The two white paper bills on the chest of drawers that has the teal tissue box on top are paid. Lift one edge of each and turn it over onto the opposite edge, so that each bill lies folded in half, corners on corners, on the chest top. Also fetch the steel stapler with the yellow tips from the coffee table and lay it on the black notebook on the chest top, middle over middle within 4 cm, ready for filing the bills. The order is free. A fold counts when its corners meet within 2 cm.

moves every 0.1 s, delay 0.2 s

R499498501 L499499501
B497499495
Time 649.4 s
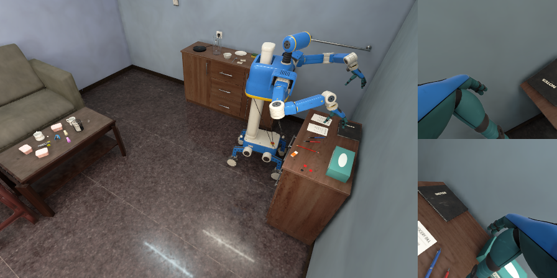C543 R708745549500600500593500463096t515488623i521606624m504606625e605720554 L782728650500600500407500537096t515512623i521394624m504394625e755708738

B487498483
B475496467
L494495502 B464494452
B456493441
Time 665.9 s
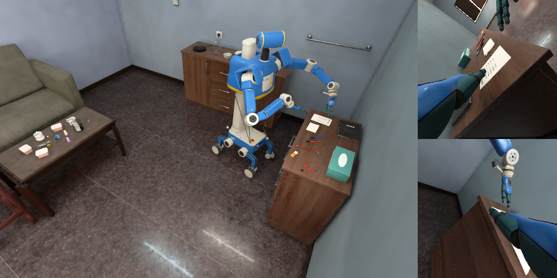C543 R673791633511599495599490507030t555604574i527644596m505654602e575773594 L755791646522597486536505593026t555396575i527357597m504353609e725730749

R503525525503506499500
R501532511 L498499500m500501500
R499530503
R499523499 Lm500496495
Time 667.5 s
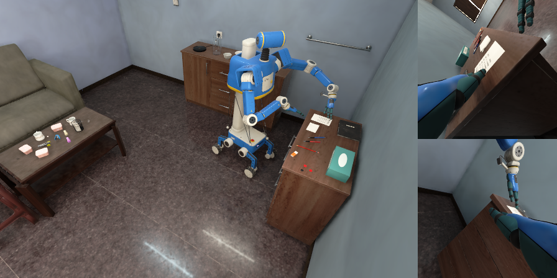C543 R675807647512599499599488494030t555604574i527644596m505654602e575784609 L756797646522597486536505593028t555396575i527357597m504349605e725733748

R499499500 L481505513i501500501
L475504519
L472503521i502502502m504500498
L471502521i502503503m505500499
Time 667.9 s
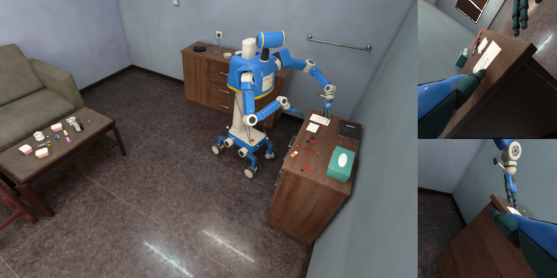C543 R675807648512599499599488494030t555604574i527644596m505654602e575784609 L751799649521596484535508593031t555396575i525355595m502346602e724734751

L474502519i503503503m505500499e497486515
L480503515m505504502
L486503510i502503504m504500498
L492503506i502503504m504502499
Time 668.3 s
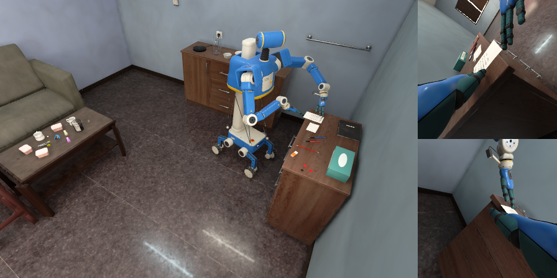C543 R675807648512599499599488494030t555604574i527644596m505654602e575784609 L741798656522596484535508593031t555396575i526355595m503346602e722729760

L496502503i502504505m503500498
Lm502501500
Li503505505m501500500
Li504505506m500499500
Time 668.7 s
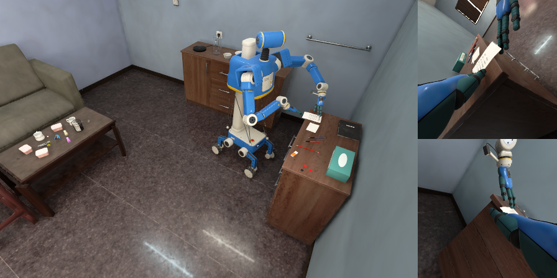C543 R675807648512599499599488494030t555604574i527644596m505654602e575784609 L739799658521596484535508593031t555396575i526354594m507346599e721727762

R496498495 Li504506507m499500501
R493496489 L499502502m499501502
R496489487500499500500 Lm498501503
R501481489500497500500
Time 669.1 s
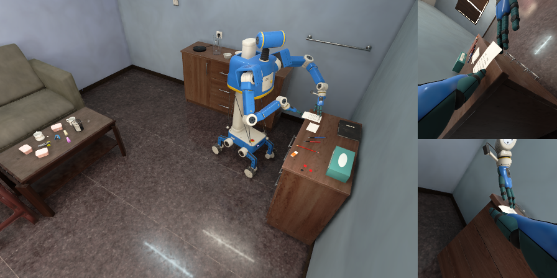C543 R674807646512599499599488494030t555604574i527644596m505654602e574784609 L739799658521596484535508593031t555396575i526355595m506346599e721727762

R505474489500493500500 Lm499501503
R506469485500489501500
R510470481501488504500 Li504506506m499502502
R515472479502488507500 Li503506507m499501500
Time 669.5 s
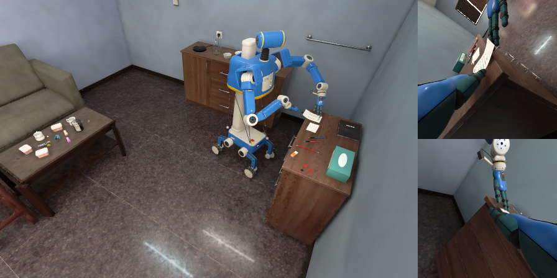C543 R675799642512599500599488501030t555604574i527644596m505654602e575780604 L739799658521596484536508593031t555396575i527355595m505345601e721727763

R518474478502488509500 Li503507507m499501501
R519475477502487509500 Lm500502502
R520478476502486510500 Li503508508
R520480476502485510500 Lm500501501
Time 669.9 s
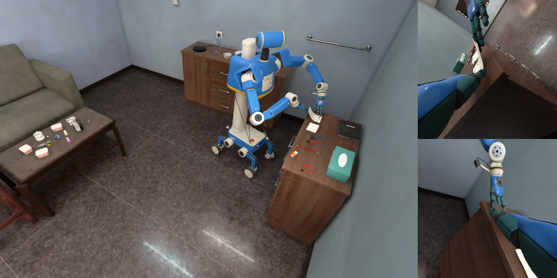C543 R681788633502600503598498518030t555604574i527644596m505654602e585770593 L739798658521596483536508593031t555396575i527355596m504346601e721727763

R521484477502485510500
R522488477502486510500
R521493479502487510500 Li503508508
R518497482502488508500 Lm501501501
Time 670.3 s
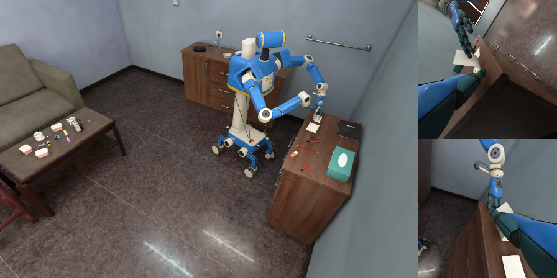C543 R689781624487599504592511538030t555604574i527644596m505654602e598758588 L738798658521596483536508593030t555396575i527356596m504347602e721727763

R512501487501491506500
R507502491500494504500
R503502496500496502500 Li502508508
hold
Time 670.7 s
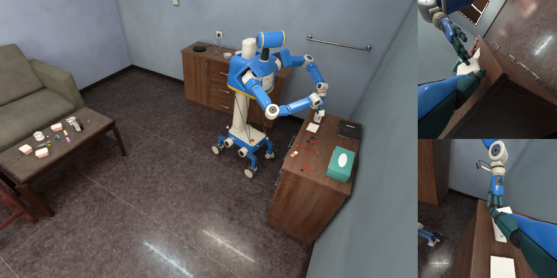C543 R695781617475597504583519552030t555604574i527644596m505654602e609749589 L739798658521596483536508593030t555396575i527356596m504347602e721727763

hold
hold
hold
hold
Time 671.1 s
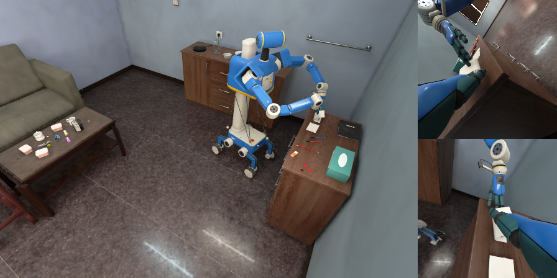C543 R696781617474597503582520554030t555604574i527644596m505654602e611748589 L738798658521596483536508593029t555396575i527357597m504347602e721727763

R499500499 Lm500499500
hold
hold
Lm500499499
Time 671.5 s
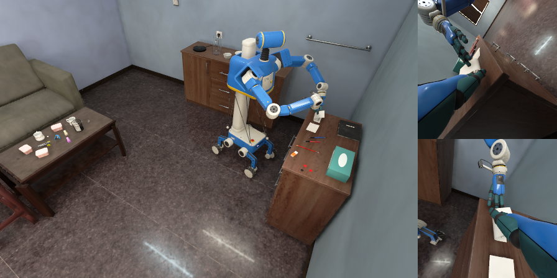C543 R696781617474597503582520554030t555604574i527644596m505654602e611749589 L738798658521596483536508593030t555396575i527357597m504346602e721727763

Lm500499498
Li501508508
hold
Li501508509
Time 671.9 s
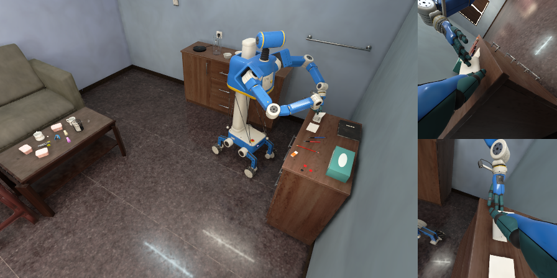C543 R696781617474597503582520554030t555604574i527644596m505654602e611749589 L738798658521596483536508593030t555396575i527356596m504346602e721727763

R499501500500500501500
R498506500501501502500
R497511501502501503500 Li502507507
R495515501503501503500 Lm500498496
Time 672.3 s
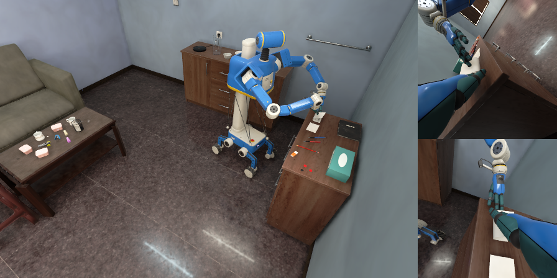C543 R695782617473596503582521553030t555604574i527644596m505654602e611749589 L738798658521596483536509593029t555396575i527357597m504347603e721727763

R495515502503501503500 Li502506507m500498496
R495514502503502503500 Li502507507m500498495
R496511501503501503500 L500502503i502508508m500498495
R497507500 L502495505i502509509m500498497
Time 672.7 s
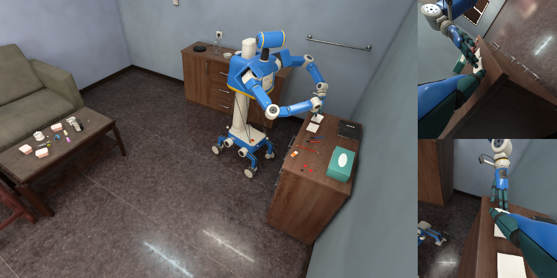C543 R694787617469595507582523553030t555604574i527644596m505654601e610751590 L738798658521596483536509593030t555396575i527356597m504347603e721727763

Rm499498502 L503487510i502506507m500500501
Rm498496505 L502482514503498499500i501506506m500502503
L496479514502495499500i500502501
Rm497495506 L486479506500494499500i499496495
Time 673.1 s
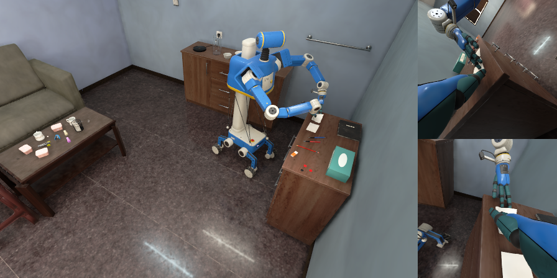C543 R693790618469594510582522553031t555604574i527644596m506657598e609753591 L739795660521597485536506593028t555396575i529362603m504345600e721725764

Rm497494507 L479485497500495499500i498494494
L478498490500497500500i499495494
Rm498493508 L482510488i499497497
L488519492
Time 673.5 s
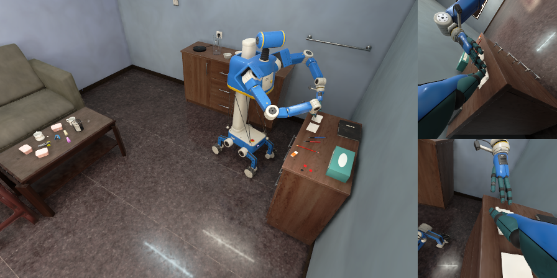C543 R693789618469595510582521553031t555604574i527644596m505656599e609753591 L734789662523596487529506596029t555396575i527358599m504347602e720718768

Rm497492509 L493521497
L497518500
R498499499m497492509 L498513501
R498490498 L498508501501500500500
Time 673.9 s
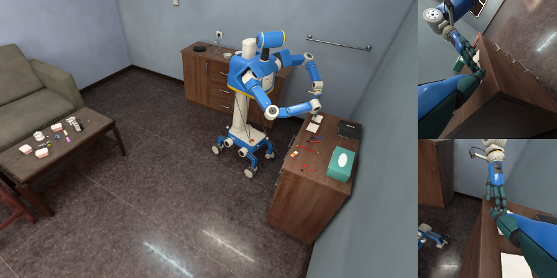C543 R693789618469595510582521553030t555604574i527644596m505655600e609753591 L730796659523596487529506596030t555396575i526356596m504347602e720723765

R498483497497501501500m498492508 Li502502502
R497485495494501496500 Li502504504m501501502
R495492493491500491500m501503497 Li503504505m501502503
R494500491489500488500m502506494 Li503505505
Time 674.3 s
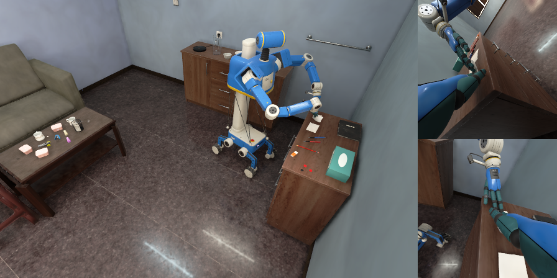C543 R693785617470595508582522552026t555604574i527644596m502647608e610751590 L730799659522596486528507596032t555396575i525354594m504345600e720725765

R494503490488500486500 Li503505506m500503504
R495506490488500486500m501503497 Li503505506
R496506490488500486500 Li503505506
R496508491488500486500 Li504506506m500503503
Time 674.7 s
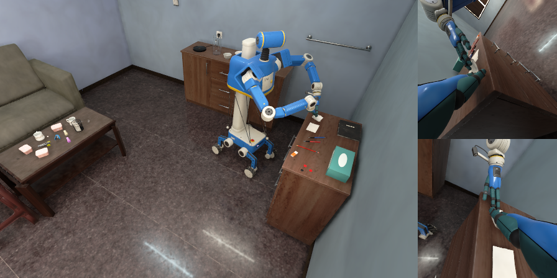C543 R692786613486599493586515549029t555604574i527644596m504652603e602753587 L729798659522596486528508596031t555396575i526355595m504345601e720725765

R496511492489500487500
R496516493492499491500 Lm500503503
R496519496496499495500
R497518498498500498500 Li504506506
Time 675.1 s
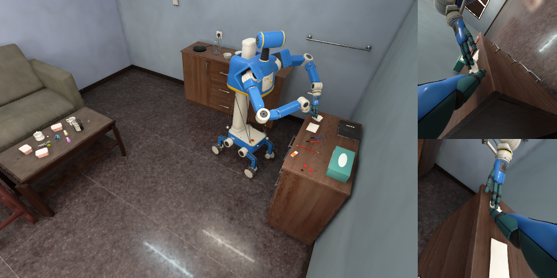C543 R691790609505597478588507547030t555604574i527644596m504654602e592757585 L729798659522596485528508596030t555396575i526356596m505346602e720725765

R498514500
R498508500i500499501
Ri501498503 Lm499502502
R499504500i501497504m501497503 Li504505506
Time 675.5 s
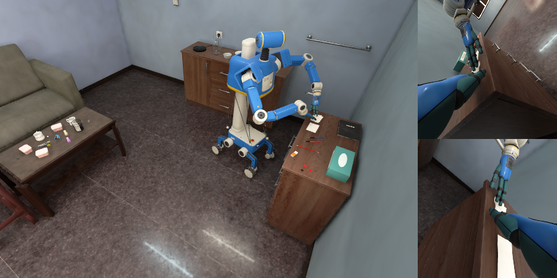C543 R691795608509597476588504547031t555604574i526646594m504655600e588760586 L729798659522596485528508596029t555396575i526357596m505347602e720725765

Ri502496505m502496504
Ri502495505m502496504
Rm502496504
Rm502496504 Li504506506
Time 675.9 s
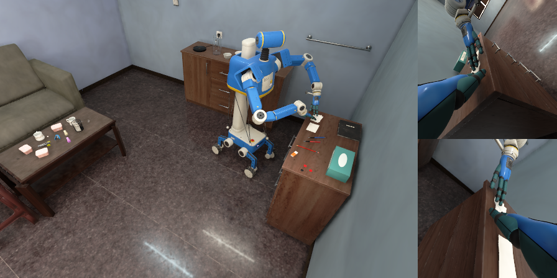C543 R691796608510597476588503547031t555604574i525646595m503655600e587761587 L729798659522596485528508596029t555396575i526356596m504347603e720725765

Ri503495505
R498501500i503495506m502496505 L500500501m499501501
R498496500 L499493502
R498490499i503495506m502496505 L501486503i504506506
R499484499 L505482504m500499499
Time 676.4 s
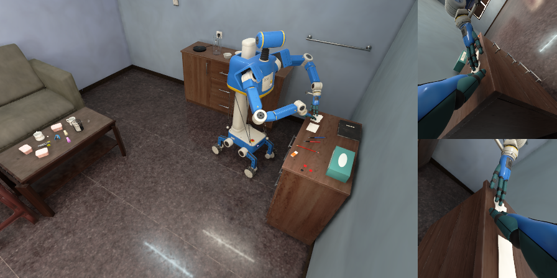C543 R691796608510597476588503547030t555604574i526645595m504654601e587761587 L729798659522596485528508596029t555396575i527356597m504348603e720725765

R502481500i500497503m500499501 L510482506i500502502
R506484501i499502498m499502498 L514488508i497496497m501499499
R509489501i498503496m499503497 L516493508i496495495
R509494500i498503496 L514497506i497496496
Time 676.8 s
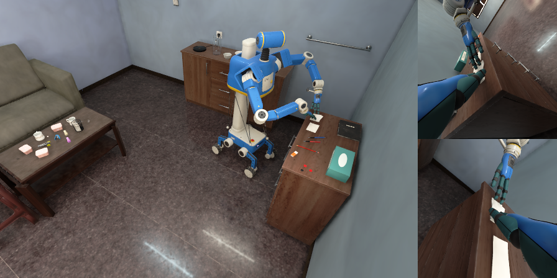C543 R691791608508597475588505547026t555604574i529640601m506650605e589758585 L731793661523597488528506596027t555396575i531362602m504347603e720721767

R506497500i499502498 L509498504i499500499
Li499500500
hold
Li500501500
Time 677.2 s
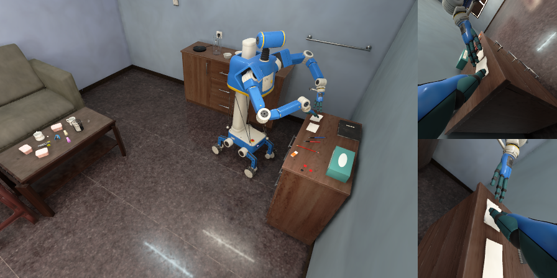C543 R695788608507597475588506547029t555604574i527643597m505653602e593757586 L737791663523597488529506596028t555396575i527359600m504347602e720719768

hold
hold
L499498500i501495493
R499498500
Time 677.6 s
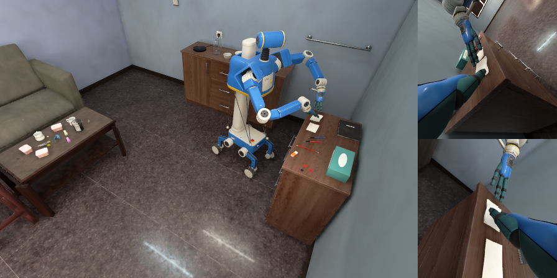C543 R695788608507597475588506547029t555604574i527644597m505653602e594757586 L737791663523597488529505596027t555396575i526362603m504347602e719719768

R498498500
Li500496495
hold
hold
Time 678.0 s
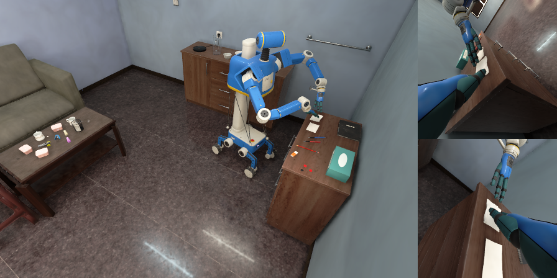C543 R695788608507597475588506547029t555604574i527644597m505653602e594757586 L737791663523597488529505596028t555396575i527360601m504347602e719719768

R501499504 L502497498504503504500
R502499507 L505495496508506508500i500501500
R504499511 L507494493510508510500i500497496
R505499513 L507494492511508511500
R506499515 L507495492511508511500
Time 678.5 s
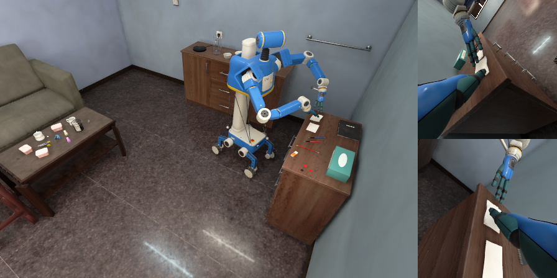C543 R695788610507597475588506547029t555604574i527644597m505653602e594757586 L738790663517598492532502595028t555396575i526360601m505347602e721720765

R505499514 L506497493510508510500e510509468
R504499513 L503505495506505507500e506507478
R503499510 L500512497i500501500
R502499509 L498516500i501497496
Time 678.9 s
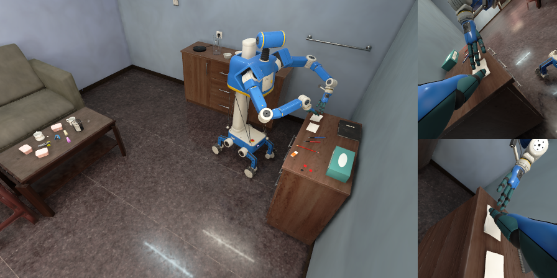C543 R698788615507597475588506547029t555604574i527644597m505653602e598757588 L741789661502600505543495590028t555396575i526359600m505347602e725725754

R501499506 L499513500
R500499504 L499507500
R500499501 L498504500
Li500501500m499503504
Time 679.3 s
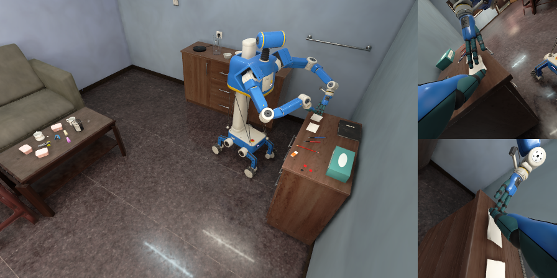C543 R699788619507597475588506547029t555604574i527644597m505653602e600758589 L741795660499600507545494589029t555396575i526360601m505345600e726727751

Li500497496
Lm499504505
R498499498 Li500496494m499505506
R495499492 Li501496494
R491499484 L499502501503500499500i500501500m500506507
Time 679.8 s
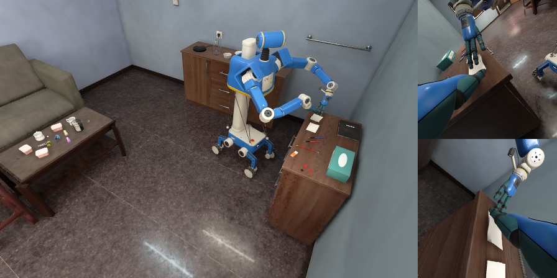C543 R699788619507597475588506547029t555604574i527644597m505653602e601758589 L741795660499600505544496589030t555396575i526359600m504344599e725728751

R488500477 Li500501500
R487504476 Li500501500m500507508
R491512483 L499502501i501496495
R495518492 Li501495494m500507508
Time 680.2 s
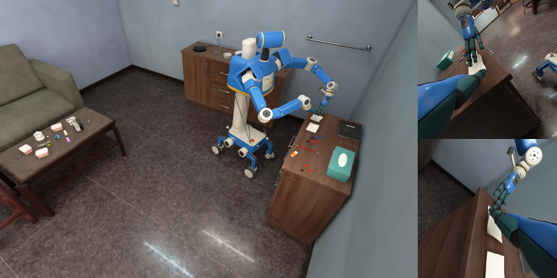C543 R697788614507597475588505547029t555604574i527644597m505653602e597758587 L741795660499600505545496589029t555396575i526360601m504344599e725728751

R498518498 Li501495493m500507508
R500512500 Li500500499m500508508
R499506500
Rm500499501 Lm500508509
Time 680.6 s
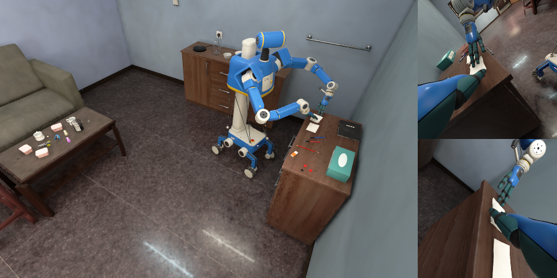C543 R694794609507597475588505547029t555604574i527644597m505654602e592760587 L741795659499600505544496589030t555396575i527358599m504345600e725728751

Ri501498502 Li500496495m500508509
Li500495494
Ri501497503m501498503
R502503498499497502500i502497504m501497503
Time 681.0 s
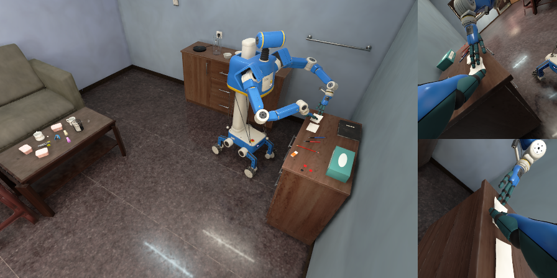C543 R694795609509597476588504547031t555604574i526645595m504655600e591760587 L741795659499600505544496589028t555396575i526361602m504346601e725728751

R505502496499494502500 Li500501500m500509509
R507503494499491502500i502497504m501497503
R508503494499490502500i502496504 Li500501500
R509503494499490503500m501498503 Li501495494
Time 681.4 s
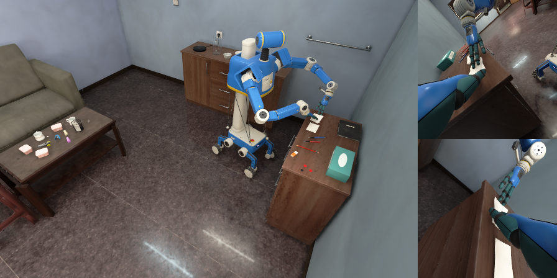C543 R695795609510597476586503551030t555604574i526645596m504654601e592760587 L741795659499600505544496590029t555396575i526359601m504346601e725728751

R509503495499490503500 Li501494493
R509503495498491503500 Lm501508508
R508503496498491502500
R506503498 Li500500499
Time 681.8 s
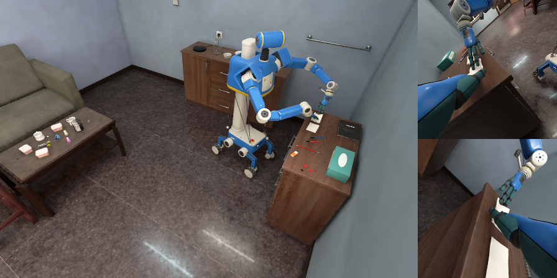C543 R699795606514597479578502562029t555604574i527644596m504653602e595757586 L741795659499600505544496590028t555396575i526360601m504347602e725728751

Li500499498
R501503500498499503500m501499501 Li500499497
R500503500 Li501495492
Li501496494
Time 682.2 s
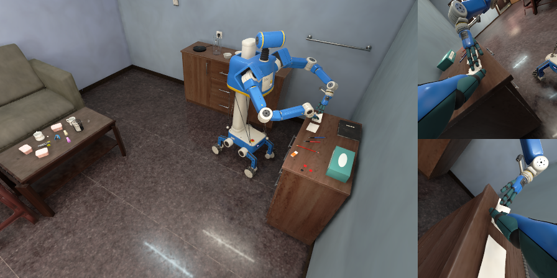C543 R701795605516597480573502568029t555604574i527643597m504653603e597756587 L741795659499600505544496590028t555396575i526360602m505347602e725728751

L500502502
Rm501499501 L500496503i500500499
Ri501498503 L499492504i501496494
Rm501499501 L494494505i500496494
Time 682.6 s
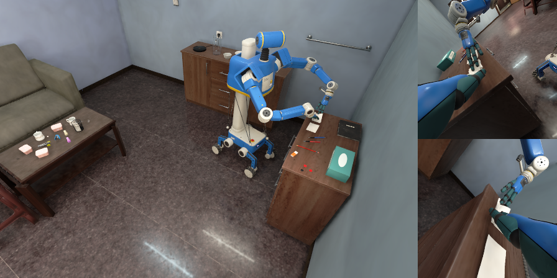C543 R701795605516597480573502568029t555604574i527643597m504653602e598756587 L741794659499600505544496590028t555396575i526359600m505347602e725728751

Rm501499501 L490500505i500496495m500502503
L493507504i500501500m500500501
R499500501i501496504 L497511502m500499500
R499491501 L499510500i500501500m501503503
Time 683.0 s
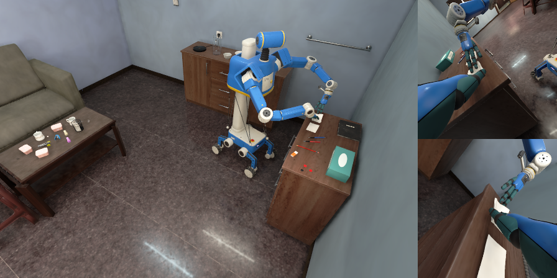C543 R701795605516597480573502568030t555604574i527644596m504653602e598756587 L739793661499600507544494590027t555396575i526358600m504351607e725726753

R497483500499500503500 Li501495494m501503503
R492480501502503506500 Lm500503503
R486482502505506510500i499502498m499501499 Li500495493m500502503
R483486503508508512500i499503497 Li500497496
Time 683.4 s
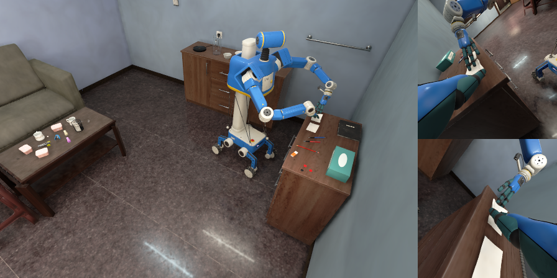C543 R701791605513597479573505568027t555604574i528640600m505652603e598754586 L739795661499600505544496590028t555396575i526360602m505346602e725727753

R482489504509509513500 Li500501500
R481490504509509514500 Lm500504504
R482490504508509514500 Li500497496m499505505
R484490503508508513500 Li501496494m499504504
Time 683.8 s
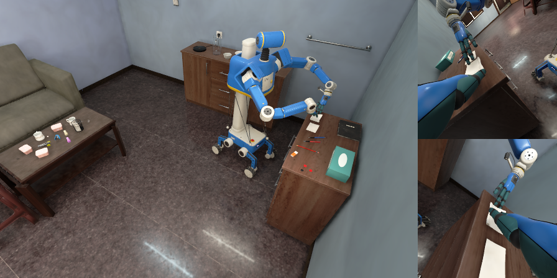C543 R693786607495599489579511560029t555604574i527643597m504653602e599751584 L739795661499600505544496590029t555396575i526360601m505344600e725727753

R486492503507507511500 Li501495494m499506506
R489493502506506508500 Li501496494m500507507
R492495501504504506500 Li500500499
hold
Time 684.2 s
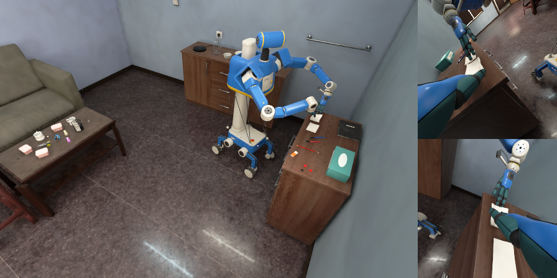C543 R687783609478597500583519553029t555604574i527643597m504653602e600749583 L738795661499600506544495589030t555396575i527358599m504345599e725727753

Li500501500
Li500497497m500507507
Li500497496m500507508
Li500497496m500509510
Li500497496
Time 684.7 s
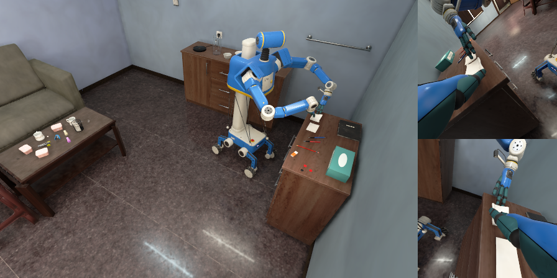C543 R685782609474596503583521551029t555604574i527643597m504653602e600748583 L738795661499600506544495589029t555396575i526359600m504346600e725727753

Li500497496m500507508
R496500502 Lm500508509
R489502506
R487507507
R491514504 L499503502
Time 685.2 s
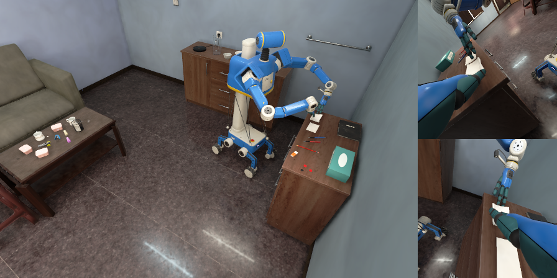C543 R684782610474596503583521552029t555604574i527643597m504653602e600748583 L738795661499600505544496589029t555396575i526359600m504346601e725727753

R497518500
R500518499
R501508500
R499493500 Lm500509509
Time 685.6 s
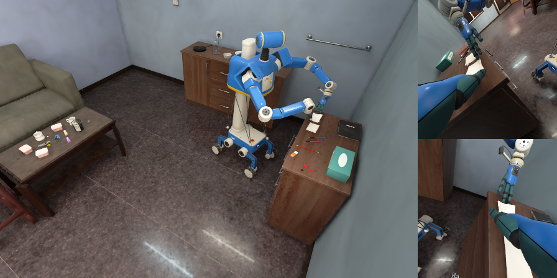C543 R682788611474596503583521552029t555604574i527643597m504654602e596751583 L738795661499600505544496590029t555396575i526359600m504346601e725727753

R500485504
R503483510 Lm500509510
R505492513
R506506510
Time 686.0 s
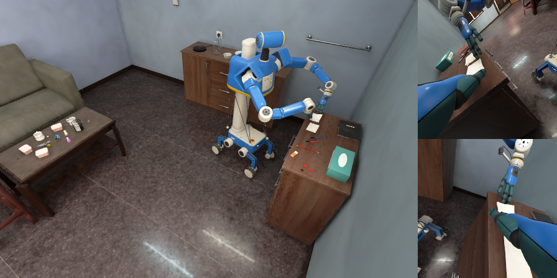C543 R682786612474597503583521551029t555604574i527643597m504654601e596751583 L738795661499600505544496590029t555396575i526359600m504346601e725727753

R505514505 Lm501508508
R503515501 Lm501509509
R501506499
R499493500
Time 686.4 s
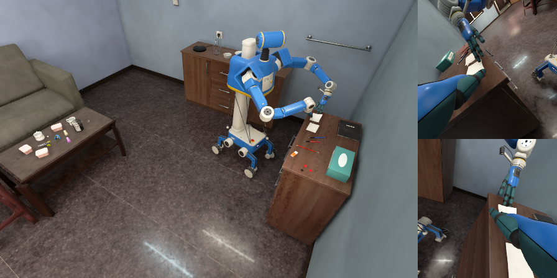C543 R684788615474596503583521552029t555604574i527643597m504654601e599752585 L738795661499600505544496590029t555396575i526359600m504346602e725727753

R499484502
R499479504m500499501
R500483506
R502489508
